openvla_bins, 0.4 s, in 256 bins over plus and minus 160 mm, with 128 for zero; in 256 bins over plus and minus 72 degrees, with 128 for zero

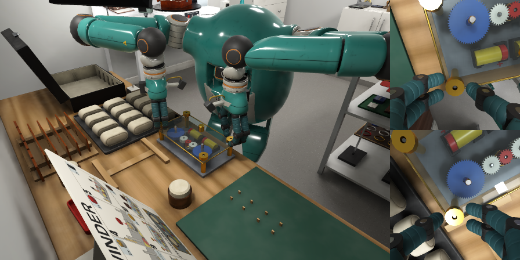R -106 -26 763, 1 82 57, 23 55 -80, 28, tips 0 -23 145, 12 22 146, -12 22 146. L 99 18 699, 2 82 58, -42 -52 75, 27, tips 0 23 145, 12 -21 146, -12 -21 146. Base. Camera 1291, -1 -82 -57

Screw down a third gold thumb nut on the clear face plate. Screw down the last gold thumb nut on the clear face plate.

128 128 128 127 55 77 56 128 128 128 128 128 128 128 128 128 128 128 128 126 55 76 53 128 128 128 128 128 128 128 128 128 128 128 128
